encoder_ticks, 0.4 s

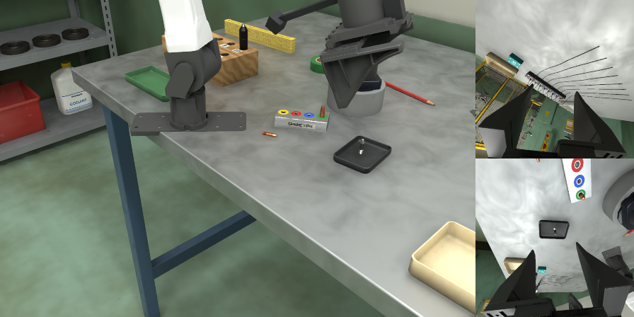R joints 68 -10 117 53 91 2, 161 -54 104, 14 30 -94, -91 41 -1, 75. L joints -23 -12 122 49 58 -34, 330 340 106, 48 -37 -79, 34 91 -22, 75. Camera 762 -200 378, -84 -2 -54, -1 100 -2
2822,1934,3383,2654,3086,2069,75,1782,1916,3433,2610,2705,1666,75

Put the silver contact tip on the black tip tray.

2820,1899,3375,2699,3085,2066,75,1782,1916,3433,2610,2705,1666,75
